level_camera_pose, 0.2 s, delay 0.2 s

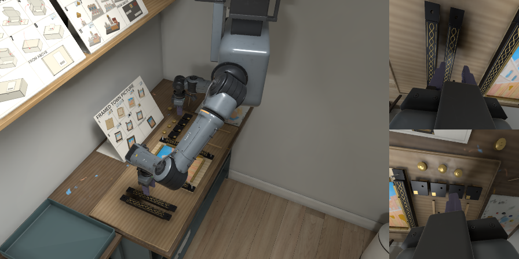R -62 1267 1523, 0 100 0, 14 0 99, 0. L -190 1293 990, 0 100 0, 43 0 90, 42. Base. Camera 1370, 1 68 74, 100 -2 0
R484817631500600500514500599000 L453823498500600500543500590042 B500500500

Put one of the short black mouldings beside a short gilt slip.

L451823494500600500543500590042
